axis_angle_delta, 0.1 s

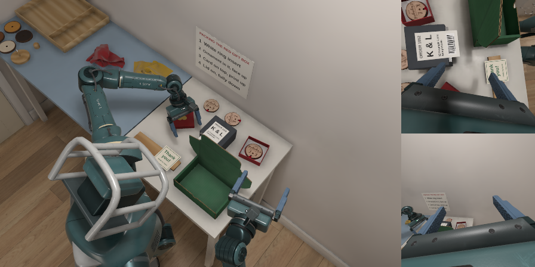R 450 -25 1290, 67 74 -7, 74 -66 13, 110. L 329 422 923, 16 -43 -89, -95 -30 -3, 102. Base. Camera 170 -376 2215, 14 50 -85, 97 -23 2

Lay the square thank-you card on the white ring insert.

right position: 0.0 0.0 0.0
left position: -5.1 -0.3 -2.0; rotation: -0.25 -0.03 0.97 6.2
base: 0.0 0.0 0.0
